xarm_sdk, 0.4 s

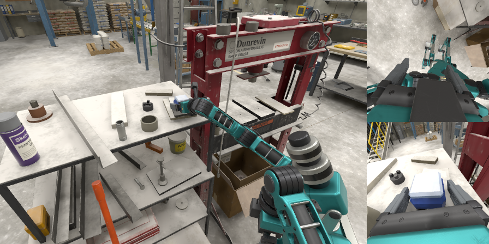R 644 -310 443, 66 -66 -36, -71 -71 0, 94. L 261 180 363, 0 0 -100, 0 -100 0, 94. Camera 376 512 912, 25 -79 -56, -95 -30 -1
right.set_servo_cartesian([643.9, -309.6, 443.2, 179.3, -68.9, -44.2])
right.set_gripper_position(850)
left.set_servo_cartesian([260.7, 180.4, 362.6, 180.0, -0.1, 0.1])
left.set_gripper_position(850)

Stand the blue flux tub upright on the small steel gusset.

right.set_servo_cartesian([614.8, -280.7, 460.0, 179.3, -69.1, -44.0])
left.set_servo_cartesian([260.5, 180.5, 362.6, 180.0, -0.1, 0.1])
